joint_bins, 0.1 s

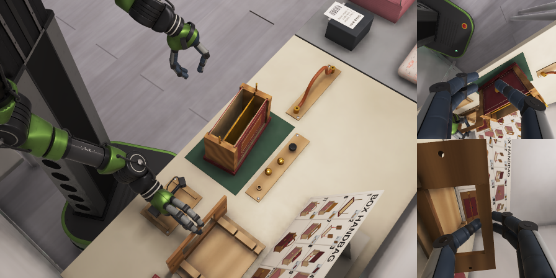R joints -17 -19 65 -85 -33 114, 415 -283 886, 89 -45 4, -4 2 100, 14, tips 0 -16 145, 12 15 146, -12 15 146. L joints -24 -41 119 -38 -40 -107, 294 161 954, 21 -20 -96, 91 40 12, 28, tips 0 23 145, 12 -22 146, -12 -22 146. Torso joints 835. Base. Camera 587 -662 2039, -15 48 -86, 97 23 -4

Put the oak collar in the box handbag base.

128 125 136 135 127 119 0 128 128 128 128 128 128 128 128 128 128 128 128 128 128 128 56 128 128 128 128 128 128 128 128 128 128 128 128 128
